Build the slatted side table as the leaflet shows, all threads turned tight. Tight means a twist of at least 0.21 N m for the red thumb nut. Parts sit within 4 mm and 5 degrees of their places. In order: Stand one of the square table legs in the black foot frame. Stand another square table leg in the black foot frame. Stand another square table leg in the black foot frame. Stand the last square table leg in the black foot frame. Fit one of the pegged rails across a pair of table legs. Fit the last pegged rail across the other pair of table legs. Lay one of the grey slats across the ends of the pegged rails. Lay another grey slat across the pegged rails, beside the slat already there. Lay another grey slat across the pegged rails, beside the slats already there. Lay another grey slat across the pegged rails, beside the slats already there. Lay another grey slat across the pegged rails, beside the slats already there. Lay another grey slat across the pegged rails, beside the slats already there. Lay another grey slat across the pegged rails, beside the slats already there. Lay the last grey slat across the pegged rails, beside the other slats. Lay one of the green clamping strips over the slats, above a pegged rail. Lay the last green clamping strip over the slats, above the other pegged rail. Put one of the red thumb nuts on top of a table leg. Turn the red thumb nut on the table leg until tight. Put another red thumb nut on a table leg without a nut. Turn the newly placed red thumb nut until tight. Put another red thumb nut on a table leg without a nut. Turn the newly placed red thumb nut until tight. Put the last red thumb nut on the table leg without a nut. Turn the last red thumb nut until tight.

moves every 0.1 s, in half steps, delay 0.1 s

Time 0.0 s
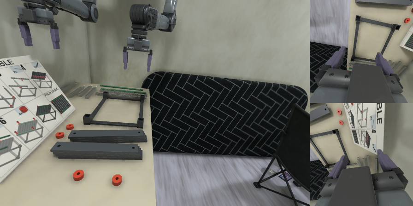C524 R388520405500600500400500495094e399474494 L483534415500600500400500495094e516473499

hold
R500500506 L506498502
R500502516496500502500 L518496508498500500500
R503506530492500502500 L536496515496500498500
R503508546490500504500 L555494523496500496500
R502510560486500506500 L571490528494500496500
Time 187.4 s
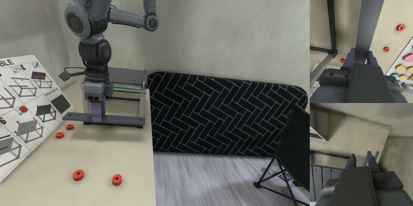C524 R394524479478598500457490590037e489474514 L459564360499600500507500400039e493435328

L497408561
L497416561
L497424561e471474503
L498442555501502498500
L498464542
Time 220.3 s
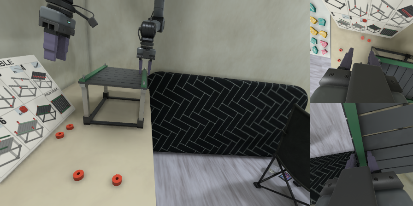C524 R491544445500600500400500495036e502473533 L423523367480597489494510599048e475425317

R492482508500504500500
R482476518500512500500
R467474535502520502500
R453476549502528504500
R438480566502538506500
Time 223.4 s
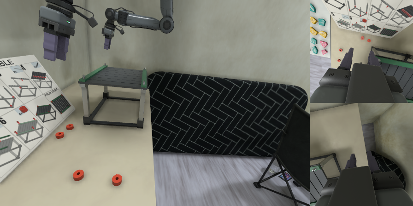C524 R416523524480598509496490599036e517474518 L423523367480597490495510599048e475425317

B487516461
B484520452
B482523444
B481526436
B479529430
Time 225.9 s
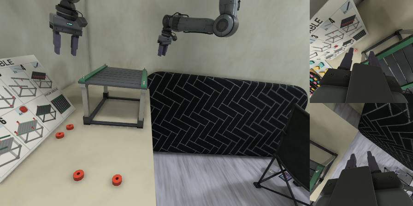C524 R515523519492598520567490574036e584474444 L411524402478597508567509574048e413425328

L522532449517518505500
L526538436521522507500
L525542433524522509500e546474417
L523550436523520511500
L519562443520518511500
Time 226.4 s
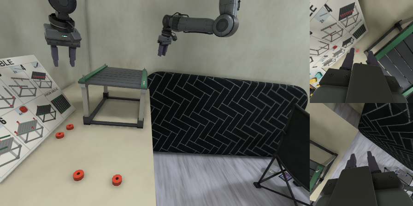C524 R515523519492598520567490574036e584474444 L417533387476593527578502563042e421418309

L511576463516514510500
L508592477509508505500
L507602490504504501500
L503606497
L501598499
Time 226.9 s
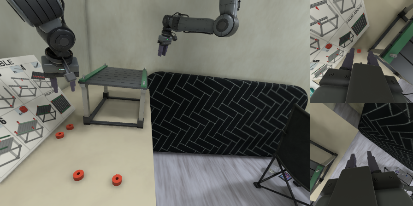C524 R515523519492598520567490574036e584474444 L420555378474588540584500554042e428430309

L503584500
L500562500
L500540500
L499520499
hold
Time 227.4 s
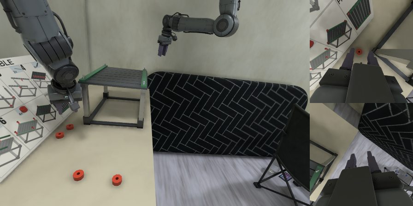C524 R515523519492598520567490574036e584474444 L420576378474588541584500554042e434446318

L500502500
L500500500
hold
hold
hold
L500510500e499506510
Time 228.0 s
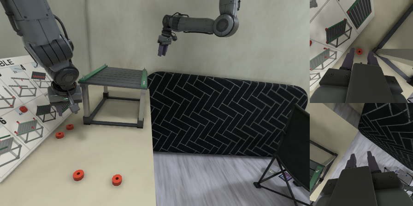C524 R515523519492598520567490574036e584474444 L420577378474588540584500554042e434446319

L499524499
L499540499
L499552499
L500550500
L500544500
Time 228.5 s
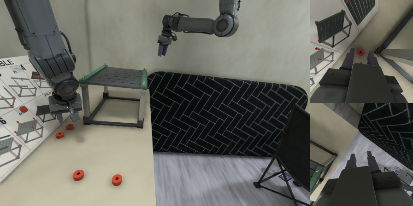C524 R515523519492598520567490574036e584474444 L420586378474588540584500554042e437452324

L499534499
L499524499
L499514499
L500510500
hold
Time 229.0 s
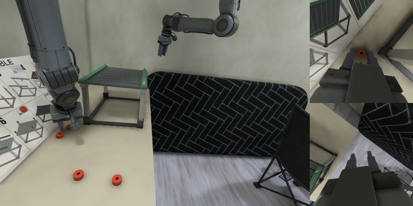C524 R515523519492598520567490574036e584474444 L420594378474588540584500554042e442459330

hold
L500500500500500500480
L500500500
hold
hold
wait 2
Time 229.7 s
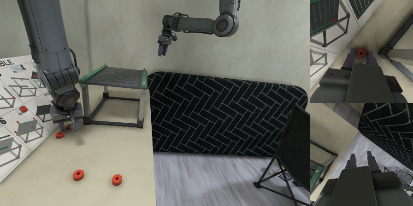C524 R515523519492598520567490574036e584474444 L420594378474588540584500554031e443460331

L500500500500500500491
hold
hold
hold
L500488500
L500472500
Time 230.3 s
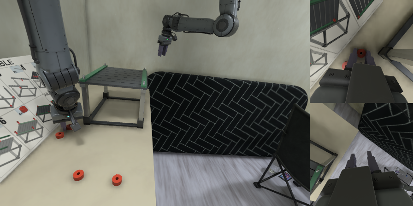C524 R515523519492598520567490574036e584474444 L420594378474588540584500554027e443460331

L499452499e467460465
L499432499e458446457
L499414499e456434447
L500402500
L501396501
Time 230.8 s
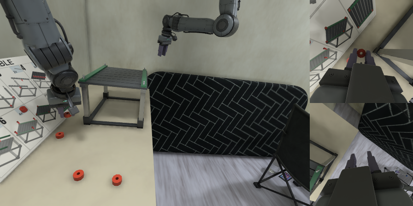C524 R515523519492598520567490574036e584474444 L420576377474588540584500555027e434447320

L500394503
L499396504500498500500
L500400508500496500500
L502412524500490497500
L502426541497482494500
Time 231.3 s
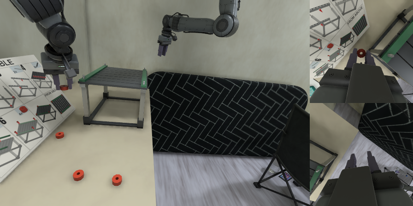C524 R515523519492598520567490574036e584474444 L420547379473588539582500557027e427426307

L504446562496470493500
L509466578494460492500e485528536
L512484592494454492500e486556558
L508492599496452493500
L509496600496450493500
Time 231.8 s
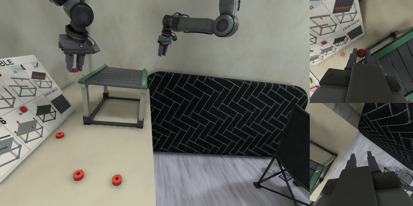C524 R515523519492598520567490574036e584474444 L422537399469592525558498581027e423429313

L509496600494448494500
L511494599494448497500
L511494599494448500500
L512496597496448502500
L515498597496448504500
